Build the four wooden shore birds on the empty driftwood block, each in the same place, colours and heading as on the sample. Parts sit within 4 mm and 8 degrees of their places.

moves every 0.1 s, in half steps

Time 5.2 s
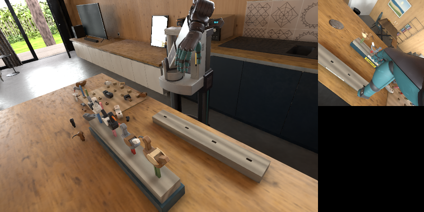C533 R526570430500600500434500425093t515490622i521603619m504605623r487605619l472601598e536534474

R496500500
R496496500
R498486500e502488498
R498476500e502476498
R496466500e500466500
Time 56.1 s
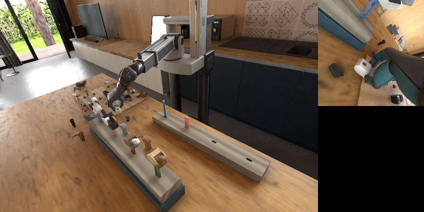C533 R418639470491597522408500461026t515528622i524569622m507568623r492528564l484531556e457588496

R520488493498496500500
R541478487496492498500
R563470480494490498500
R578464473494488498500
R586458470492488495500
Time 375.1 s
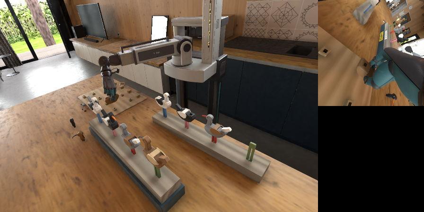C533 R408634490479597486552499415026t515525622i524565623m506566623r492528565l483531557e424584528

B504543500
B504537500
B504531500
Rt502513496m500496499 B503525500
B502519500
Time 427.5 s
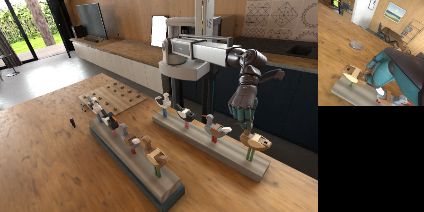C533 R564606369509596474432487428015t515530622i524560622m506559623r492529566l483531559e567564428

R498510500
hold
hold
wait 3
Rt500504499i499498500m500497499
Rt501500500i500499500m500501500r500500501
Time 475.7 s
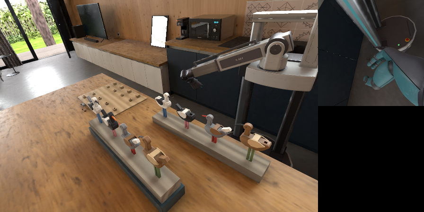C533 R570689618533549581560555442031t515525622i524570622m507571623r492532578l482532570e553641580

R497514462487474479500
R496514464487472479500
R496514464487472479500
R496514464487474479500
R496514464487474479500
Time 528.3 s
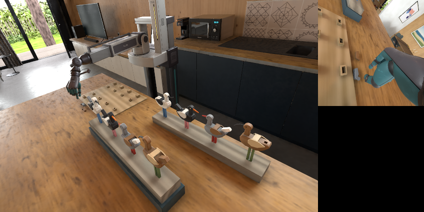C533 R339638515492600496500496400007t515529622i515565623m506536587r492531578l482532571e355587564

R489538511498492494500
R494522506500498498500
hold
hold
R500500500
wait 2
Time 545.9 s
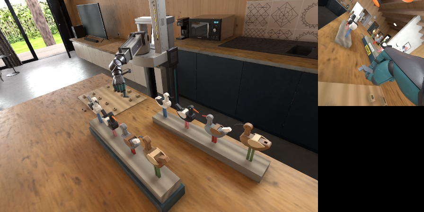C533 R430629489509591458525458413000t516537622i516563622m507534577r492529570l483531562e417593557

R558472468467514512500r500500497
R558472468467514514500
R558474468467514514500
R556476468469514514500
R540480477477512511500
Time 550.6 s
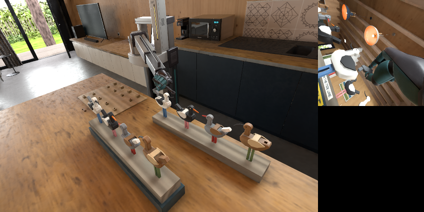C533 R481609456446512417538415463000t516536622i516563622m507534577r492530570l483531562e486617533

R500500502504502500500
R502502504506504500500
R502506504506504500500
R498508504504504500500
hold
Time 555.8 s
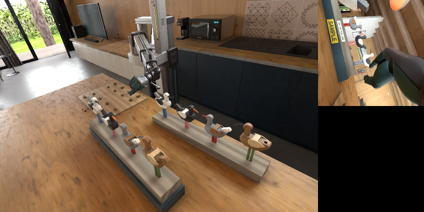C533 R440619474422549462499438421011t515527623i515568623m507536587r491531578l482532570e470605541

R399520517521528485500
R399520517519528485500
R399520517517528483500
R399522517517528481500
R401522517517528481500
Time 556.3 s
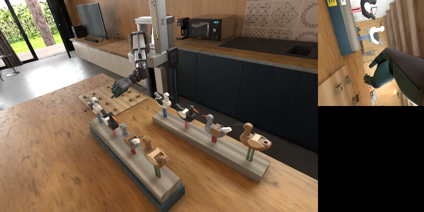C533 R415625480424564489473453416011t515527623i515568623m507536587r491531578l482532570e453600534

R397522517517528481500
R399520517515528481500
R399520517513528479500
R397522519511528479500
R399522519511528479500
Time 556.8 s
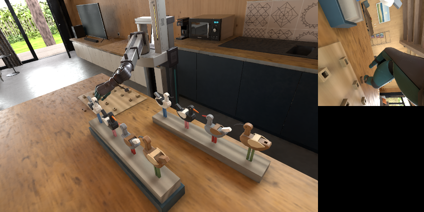C533 R386633487441578521441476423011t515527623i515568623m507536587r491531578l482532570e430596525

R397520519509528479500
R397520519508526476500
R400520519507526478500
R413518516505522480500
R427518513503518484500
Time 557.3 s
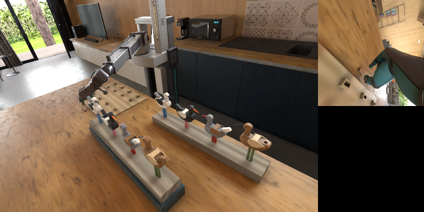C533 R360639492465586538421496439011t515527623i515568623m507536587r491531578l482532570e403593517

R449522511503514488500
R472524506
R488516503500502498500
hold
hold
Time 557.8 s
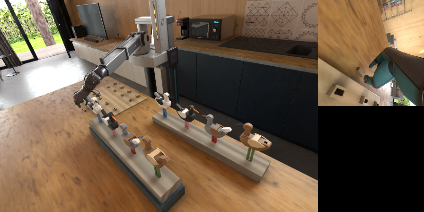C533 R353644494473587542417501444011t515527623i515568623m507536587r491531578l482532570e394596515

hold
hold
hold
R500500500
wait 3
R498516500
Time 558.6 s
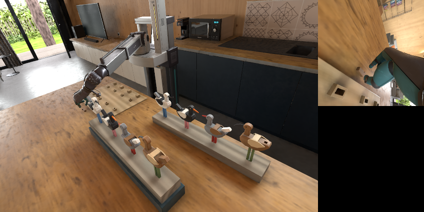C533 R353644494473587541417501444011t515527623i515568623m507536587r491531578l482532570e395596515

R498530500502500502500
R498532500
R498526500
R498520500
R498516500
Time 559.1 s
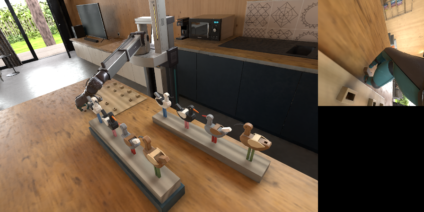C533 R353651494472586542417500444011t515527623i515568623m507536587r491531578l482532570e395602515

hold
R498502502
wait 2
Rt500503500i500497500
Rt500507499i501494499
hold
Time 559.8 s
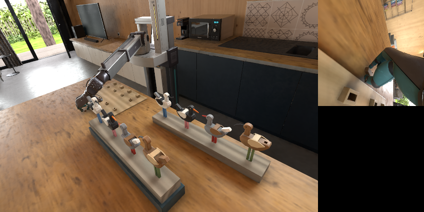C533 R353652494472586542417500444006t515530622i515565623m507536587r491531578l482532570e395603515

Rt500506500
Rt500504500i500501500
Rt500504500i499502501
Rt500498500
hold
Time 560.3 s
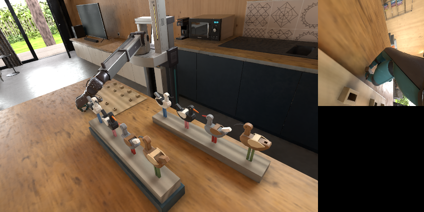C533 R353652494472586542417500444000t515535622i515565623m507536587r491531578l482532570e395603515

Ri500497500
Rt500499500i501496500
Ri501495499
Ri501495499
Ri500499500
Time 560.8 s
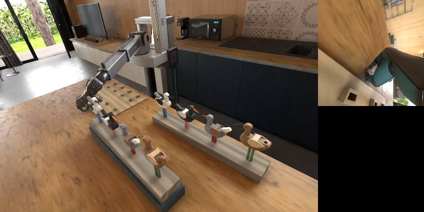C533 R353652494472586542417500444002t515532622i516561622m507536587r491531578l482532570e395603515

R498492500t501506498i500498500m500500499r500500498
R498482500t501508497i500497499m500498496r501499496l501500497
R498472502t501508498i501495499l501499496
R498468502i501494499m500498496r500499496
R498478500t500505499m500498496r500499496l501499496
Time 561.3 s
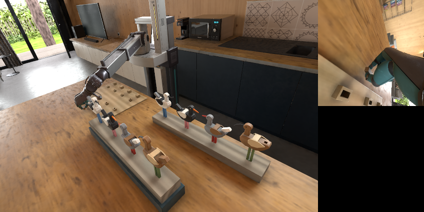C533 R353647494472586542417500444000t515535622i516561622m507534583r492531575l483531566e395599515

Rm500498496r500499496
Rm500499496r500499496l501500497
Rm500500497r500499496
R498496502
R498482502500496500500m500500498r500500497
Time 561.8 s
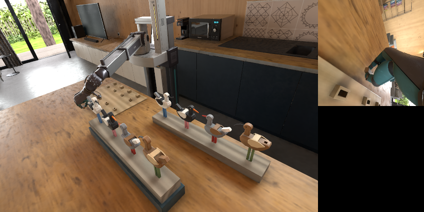C533 R353646494472586542417500444000t515534622i516560622m507533577r492529570l483531562e395598515

R498468504500488500500
R495474508500478500500
R493488510500470500500
R493496510500464500500
R493500510498464502500
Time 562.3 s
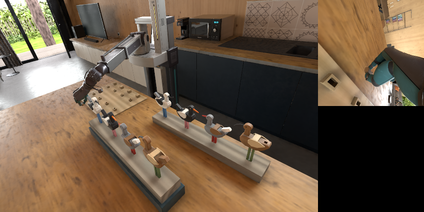C533 R352641495463586535432501427000t515534622i516560622m507533576r492529569l483531561e394593524

R491500511498464502500
R491500511500462500500
R491500511500462500500
R493500512498464500500
R491500511498464500500
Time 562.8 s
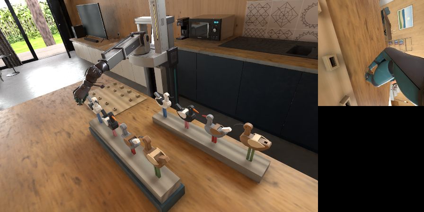C533 R350641497452586519462500408000t515534622i516560622m507533576r492529569l483531561e390594538

R491500511500462500500
R491500511500462500500
R489500511498464500500
R489500513498464500500
R489500513498462500500
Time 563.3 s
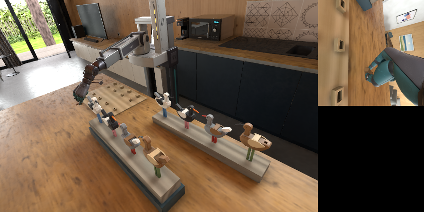C533 R348641499448585501496499400000t515534622i516560622m507533576r492529569l483531561e382594550

R489500513500462500500
R489502511500464500500
R489502511498464500500
R487502511498462500500
R489500511500462498500
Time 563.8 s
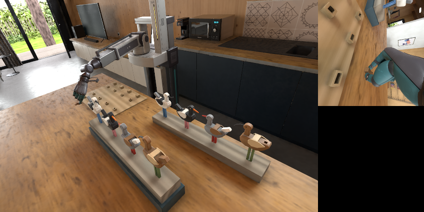C533 R346641502450585482531498405000t515534622i516560622m507533576r492529569l483531561e372595558

R489500511500462498500
R487502511500462500500
R487502511500462500500
R487502511500462498500
R489502509500462498500
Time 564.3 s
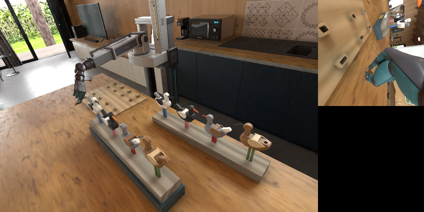C533 R344641504460584464563497422000t515534622i516560622m507533576r492529569l483531561e358595562

R489502509500464500500
R487500511500464500500
R487500509500462498500
R487502509500462498500
R487502509500462498500
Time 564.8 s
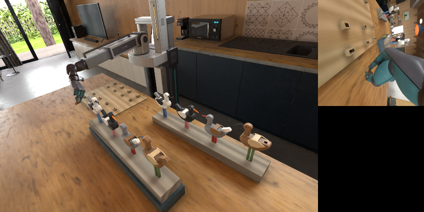C533 R342641506475584452586497449000t515534622i516560622m507533576r492529569l483531561e345595561

R487502509500462498500
R485502509500464498500
R487506507502466500500
R489518507502470500500
R492532505500476498500
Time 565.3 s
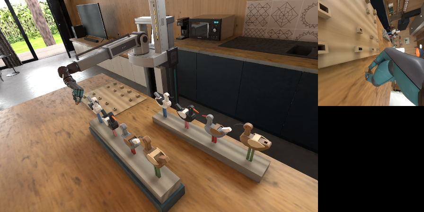C533 R339643508492584446598496480000t515534622i516560622m507533576r492529569l483531561e332597556

R494540504500488498500
R498538502502496500500
R500522500
hold
Rt501506498r500500497
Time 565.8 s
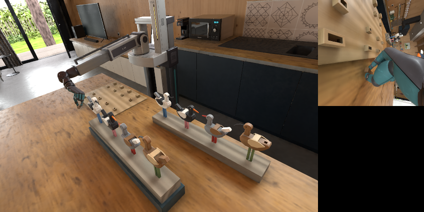C533 R339650509496584446599496486000t515534622i516560622m507533576r492529569l483531561e330604554

hold
R498502500
R498508500498502500500
R498514502498504498500
hold
R500502500500502500500
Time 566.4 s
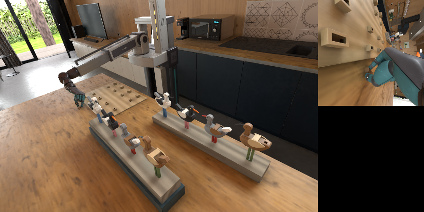C533 R339652509495584445599495484000t514534622i516560622m507533576r492529569l483531561e330606555

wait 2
Rt502505498i500497499r500500499l501500500
Rt501502500i500499500l501500500
Rt500499500i500501500r499500500l500500501
Rr499500500l500500501
Rt500499500i500501500r500500499
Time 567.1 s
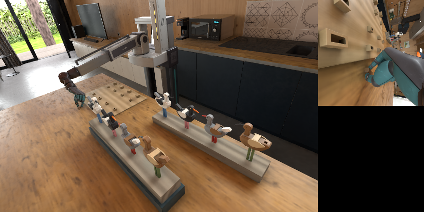C533 R339652509495584446599496484000t514533622i516561622m507533576r492529569l483530561e331605555

Rt500499500i500501500r500500499
Rt500496500i499503500
Rt500492500i499506501m500501503r500500502l500500502
Rt501492500r500500504l500501506
Rt502493500m500501503r500500505
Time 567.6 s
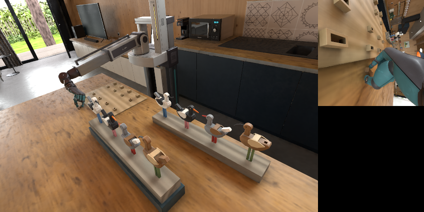C533 R339652509495584446599496484010t514526622i515567623m507534579r492529572l482531564e331606555

R498498500m500501503r500501503
R498490500m500501503r499501503l500502504
R498482500t501499500m500501503l500501502
R498472500t500503500m499502506r499501503l500501502
R500468502500502500500t499504500l500500502
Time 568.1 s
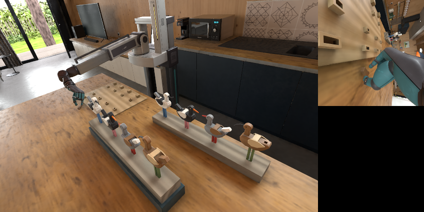C533 R339647509495584446599496483012t516524622i515568623m506536585r491531577l482532568e331602555

R500470502504510498500
R500474500508520499500
R500484500510528497500l500500501
R502494502512534495500
R500498502512536495500
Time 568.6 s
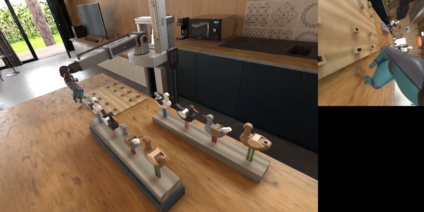C533 R339643509486589456592495460010t515527622i515568623m506536587r491531578l481532570e335596557

R500498500512536495500
R500496500513534493500
R500496500513534493500
R500498500511534493500
R500498502511536491500
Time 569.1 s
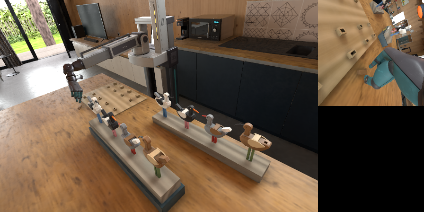C533 R339643510480594473573496432010t515527622i515568623m506536587r491531578l481532570e342593558

R498498502511536489500
R498498502509534489500
R500498502509534489500
R500500502509534489500
R498500500507534488500
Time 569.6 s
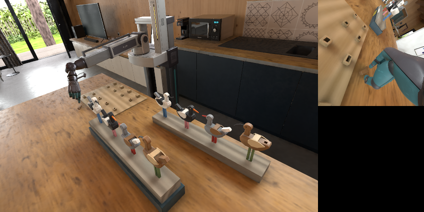C533 R339643511485598488546496411010t515527622i515568623m506536587r491531578l481532570e346592559

R496498500505536488500
R498498502505534488500
R498498504505534486500
R496498504503534486500
R496498504503534486500
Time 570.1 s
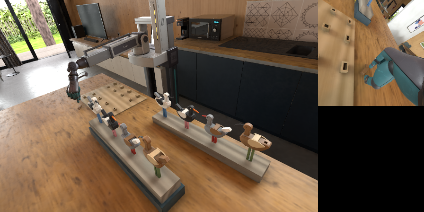C533 R339642511494600495517497402010t515527622i515568623m506536587r491531578l481532570e350591560

R498498502503536486500
R498498502501536486500
R498500504499534486500
R496500504499534486500
R496500504497534486500
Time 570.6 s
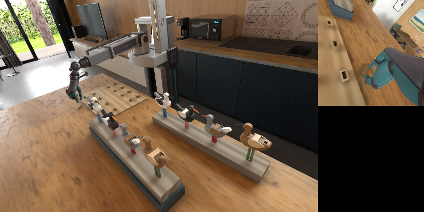C533 R339642512508600496480498402010t515527622i515568623m506536587r491531578l481532570e352591561

R498498504497534486500
R498498506497534486500
R498500504495536486500
R498500506493536487500
R498500506493534487500
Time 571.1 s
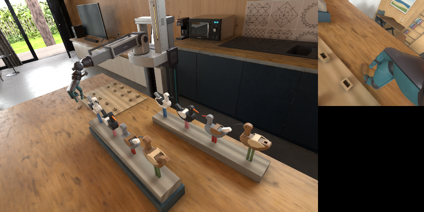C533 R339642513518597486448498415010t515527622i515568623m506536587r491531578l481532570e356592565

R498500506493534487500
R498500506493534487500
R498500506491534489500
R498500506489536489500
R500500506489536489500
